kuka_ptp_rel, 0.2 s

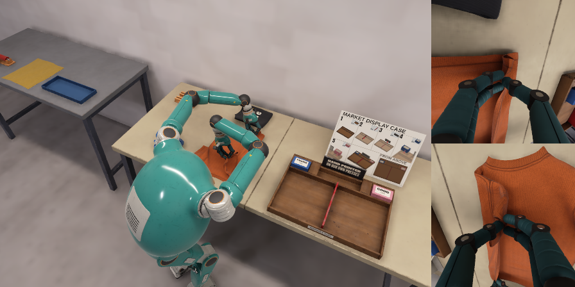R joints 126 9 -79 84 92 -101 -16, 378 133 882, 14 -25 -96, -45 85 -29, 0, tips 0 -8 144, 12 8 145, -12 7 145. L joints 103 67 -78 78 -73 63 -32, 643 219 850, 18 -34 -93, 43 -82 38, 0, tips 0 6 144, 12 -6 146, -12 -6 146. Torso joints 389. Base. Camera -316 -837 2176, 38 60 -71, 84 -54 -1

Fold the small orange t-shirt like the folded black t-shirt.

R: PTP_REL {A1 0.11, A2 -2.81, A3 -1.02, A4 -2.54, A5 -0.47, A6 -0.39, A7 -0.34}
R: GRIP(0.1)
L: PTP_REL {A1 -1.49, A2 1.45, A3 0.81, A4 1.05, A5 0.97, A6 -1.56, A7 -1.16}
L: GRIP(0.3)
